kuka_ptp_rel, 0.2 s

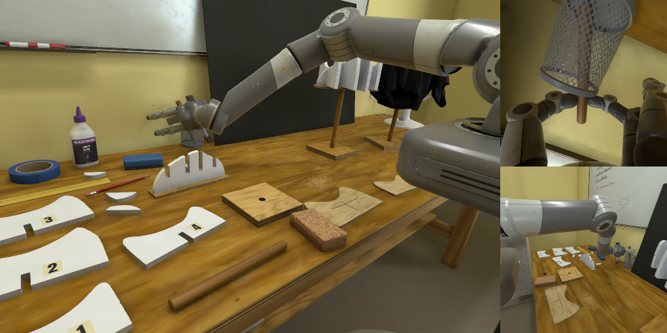R joints 10 79 45 76 31 -69 -140, 939 163 121, 98 -9 -16, 3 94 -34, 13, tips 0 -21 157, 30 108 170, 0 15 160, -30 108 170. Torso joints 730. Camera -52 648 359, 71 -59 -37, -62 -78 6

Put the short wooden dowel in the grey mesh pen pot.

GRIP(0.0)
SET_middle({middle_x 0.0, middle_y 1.2, middle_z 1.0})
